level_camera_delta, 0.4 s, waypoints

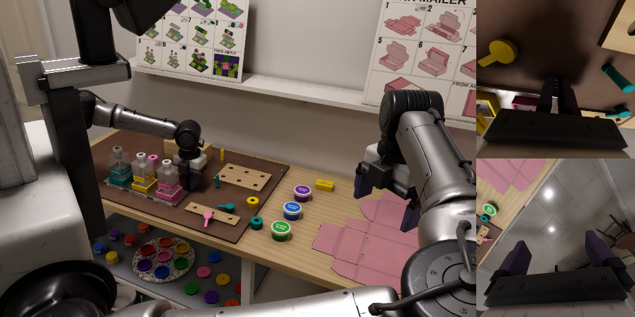R 261 401 528, 0 100 0, 50 0 -87, 94. L -145 691 1025, 0 100 0, 91 0 -42, 13. Base. Camera 728, 0 51 86, 100 -1 0

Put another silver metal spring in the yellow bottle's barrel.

L500494500500500500496 B500500500
